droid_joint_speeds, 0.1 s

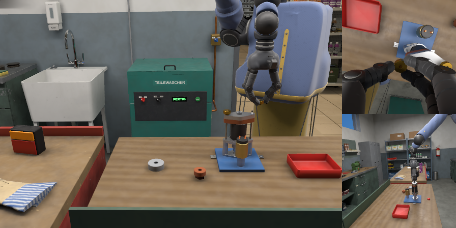R joints 143 1 -133 114 -32 35 -109, 621 105 238, 0 1 -100, 64 -77 -1, 13, tips 0 -19 176, 15 18 178, -15 15 177. Torso joints 673. Base. Camera 1694 437 578, -78 -53 -34, -56 83 -2

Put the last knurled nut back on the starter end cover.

[0.07, -0.13, -0.28, -0.01, 0.34, -0.01, -1.60, 1.00, 0.000, 0.000, 0.000, 0.000, 0.000, 0.000, 0.000, 0.000, 0.000, -0.008, 0.000, 0.000, 0.00]
